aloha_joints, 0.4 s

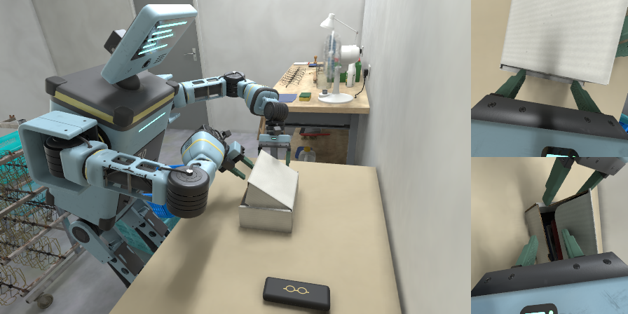R joints 103 8 -93 117 36 -86 14, 438 92 931, 60 30 -74, 78 -2 63, 48. L joints 116 46 -101 98 108 -61 -46, 519 168 913, -1 -42 -91, -100 2 0, 90. Torso joints 422. Base. Camera 663 -791 1452, -26 86 -45, 97 25 -8
[2.031, 0.811, -1.765, 1.705, 1.878, -1.072, -0.802, 0.82, 1.791, 0.146, -1.616, 2.034, 0.620, -1.498, 0.246, 0.44, 0.422, 0.000, 0.000, 0.000]

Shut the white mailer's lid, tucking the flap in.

[2.011, 0.796, -1.787, 1.696, 1.847, -1.057, -0.797, 0.82, 1.781, 0.146, -1.622, 2.026, 0.611, -1.491, 0.249, 0.44, 0.421, 0.000, 0.000, 0.000]
